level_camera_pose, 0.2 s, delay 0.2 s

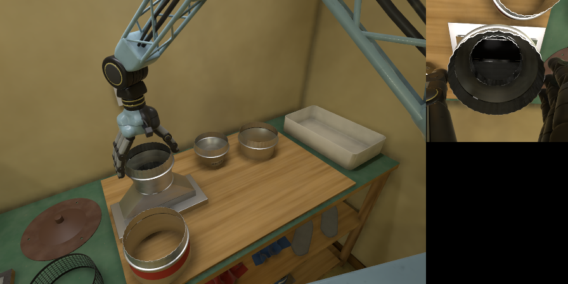R -226 463 603, 0 100 0, -87 0 -49, 152, tips 0 -92 176, 30 89 178, 0 90 178, -30 90 178. Camera 709, -2 57 82, 100 4 0
R444616401500600500413500451152t500500500i500500500m500500500r500500500

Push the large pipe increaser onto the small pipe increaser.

R445609401t500488493i500512494m500512494r500512494
